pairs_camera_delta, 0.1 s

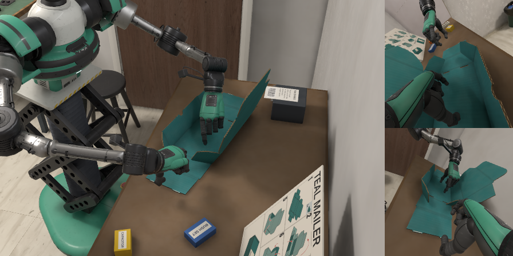R -57 126 1126, 9 64 77, 67 -61 42, 36, tips 15 12 112, 15 81 113, 6 44 74, -10 40 66, -22 39 60. L 47 15 1309, 2 78 63, 12 -63 77, 50, tips 14 -3 123, 15 -91 125, 6 -43 74, -10 -41 66, -21 -39 60. Base. Camera 861, -2 -78 -63

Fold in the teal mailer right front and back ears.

R: position x=+0 y=+0 z=+1 grip=+1 thumb thumb_x=-1 thumb_y=+0 thumb_z=-1 index index_x=+0 index_y=+0 index_z=+0 middle middle_x=+0 middle_y=+0 middle_z=+0 ring ring_x=+0 ring_y=+0 ring_z=+0 little little_x=+0 little_y=+0 little_z=+0 | L: position x=+6 y=-10 z=+8 rotation rx=+0.1 ry=+0.1 rz=+0.1 grip=+1 thumb thumb_x=+3 thumb_y=+1 thumb_z=+1 index index_x=+0 index_y=+0 index_z=+0 middle middle_x=+0 middle_y=+0 middle_z=+0 ring ring_x=+0 ring_y=+0 ring_z=+0 little little_x=+0 little_y=+0 little_z=-1 | base forward=+0 left=+0 turn_left=+0.0
